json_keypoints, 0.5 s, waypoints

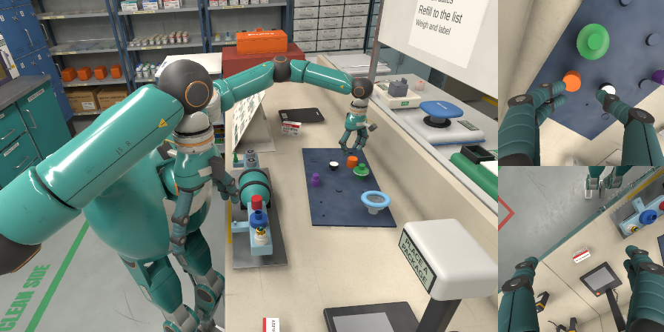R 384 -214 325, 0 0 -100, 0 100 0, 126, tips 0 -75 146, 12 74 147, -12 74 147. L 455 547 93, -2 0 -100, -47 -88 1, 43, tips 0 31 145, 12 -30 146, -12 -30 147. Base. Camera 671 -517 694, -45 71 -54, 86 51 -5
{"right": {"points": [383.9, -213.5, 445.2, 383.6, -286.7, 325.3, 383.7, -140.6, 325.1], "thumb": [0.0, -74.9, 145.6], "index": [11.5, 73.6, 146.7], "middle": [-11.5, 73.6, 146.7]}, "left": {"points": [457.2, 547.4, 212.5, 440.5, 518.8, 92.9, 470.3, 574.8, 92.2], "thumb": [0.0, 30.7, 145.3], "index": [11.5, -29.9, 146.3], "middle": [-11.5, -29.7, 146.9]}, "base": [0.0, 0.0, 0.000]}

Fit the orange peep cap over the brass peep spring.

{"right": {"points": [384.1, -213.9, 444.2, 383.9, -286.7, 324.0, 384.1, -140.6, 324.3]}, "left": {"points": [463.2, 563.1, 202.1, 448.0, 534.1, 82.3, 475.0, 591.6, 81.8], "thumb": [0.0, 30.9, 145.3], "index": [11.5, -30.0, 146.3], "middle": [-11.5, -29.8, 146.9]}, "base": [-0.2, -0.2, 0.000]}
